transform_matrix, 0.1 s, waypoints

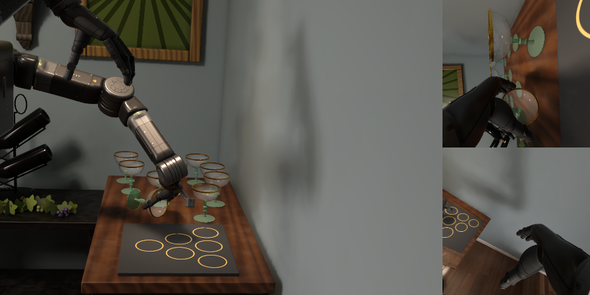R 373 -292 501, 0 0 -100, 100 0 0, 96, tips 15 -12 123, 21 106 124, 4 106 125, -13 107 122, -28 104 102. L 470 251 52, -58 39 -72, -56 -83 0, 96, tips 15 12 123, 21 -106 124, 4 -106 125, -13 -107 122, -28 -104 102. Camera 559 -1388 641, 6 97 -24, 100 -4 6
right matrix: -0.001 1.000 0.000 0.373 1.000 0.001 -0.001 -0.292 -0.001 0.000 -1.000 0.501; gripper: 0.096; thumb: 0.015 -0.012 0.123; index: 0.021 0.106 0.124; middle: 0.004 0.106 0.125; ring: -0.013 0.107 0.122; little: -0.028 0.104 0.102
left matrix: 0.592 -0.564 -0.576 0.470 -0.405 -0.826 0.392 0.251 -0.697 0.001 -0.718 0.052; gripper: 0.096; thumb: 0.015 0.012 0.123; index: 0.021 -0.106 0.124; middle: 0.004 -0.106 0.125; ring: -0.013 -0.107 0.122; little: -0.028 -0.104 0.102

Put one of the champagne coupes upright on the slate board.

right matrix: -0.001 1.000 0.001 0.373 1.000 0.001 -0.003 -0.292 -0.003 0.001 -1.000 0.501
left matrix: 0.591 -0.572 -0.569 0.469 -0.414 -0.820 0.395 0.251 -0.692 0.003 -0.722 0.048; index: 0.022 -0.105 0.124; middle: 0.005 -0.106 0.125; little: -0.028 -0.104 0.103
